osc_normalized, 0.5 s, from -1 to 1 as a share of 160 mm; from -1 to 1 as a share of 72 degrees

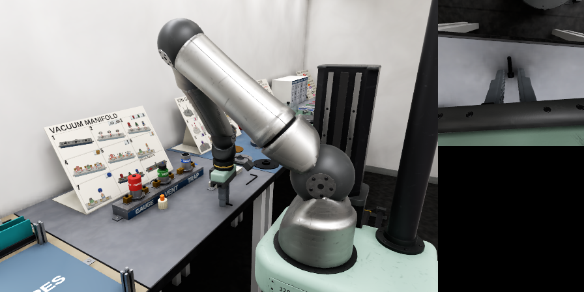R -167 -341 12, -1 0 -100, 99 16 -1, 18. Base. Camera 582 109 494, -81 -50 -31, -53 85 -1

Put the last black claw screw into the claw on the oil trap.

[0.000, 0.000, 0.000, -0.001, -0.004, 0.000, 1.00, 0.000, 0.000, 0.000]
